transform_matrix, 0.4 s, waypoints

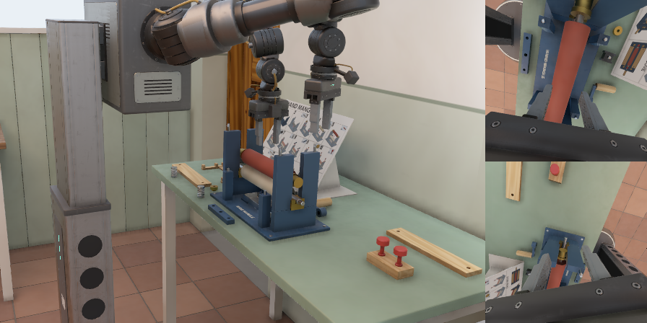R 417 -331 317, 0 1 -100, -90 -44 -1, 54. L 423 -74 222, 1 0 -100, 100 -1 1, 47. Base. Camera -383 -1375 582, 47 84 -27, 88 -48 3
right matrix: 0.438 -0.899 0.003 0.417 -0.899 -0.438 0.010 -0.331 -0.008 -0.008 -1.000 0.317; gripper: 0.054
left matrix: 0.012 1.000 0.008 0.423 1.000 -0.012 0.002 -0.074 0.002 0.008 -1.000 0.222; gripper: 0.047
base: 0.000 0.000 0.000

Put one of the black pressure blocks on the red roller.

right matrix: 0.438 -0.899 0.004 0.417 -0.899 -0.438 0.009 -0.330 -0.006 -0.007 -1.000 0.316
left matrix: -0.106 0.994 0.001 0.456 0.994 0.106 0.002 0.012 0.002 0.001 -1.000 0.283
